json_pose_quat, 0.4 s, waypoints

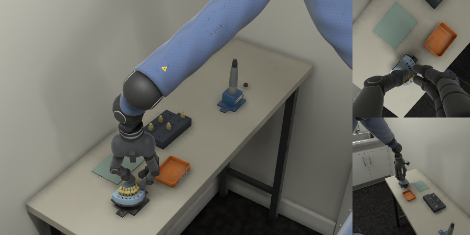R 683 169 91, 9 -10 -99, -64 -77 2, 7, tips 0 -16 176, 15 12 177, -15 15 178. Base. Camera -181 795 1126, 59 -52 -62, -67 -75 0
{"arm": {"position": [0.683, 0.169, 0.091], "rotation": [0.034, 0.939, -0.338, 0.060], "gripper": 0.007, "thumb": [0.000, -0.016, 0.176], "index": [0.015, 0.012, 0.177], "middle": [-0.015, 0.015, 0.178]}, "base": [0.000, 0.000, 0.000]}

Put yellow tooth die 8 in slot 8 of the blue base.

{"arm": {"position": [0.682, 0.171, 0.090], "rotation": [0.013, 0.941, -0.335, 0.045], "gripper": 0.004, "thumb": [0.000, -0.015, 0.176], "index": [0.015, 0.013, 0.177], "middle": [-0.015, 0.011, 0.176]}}
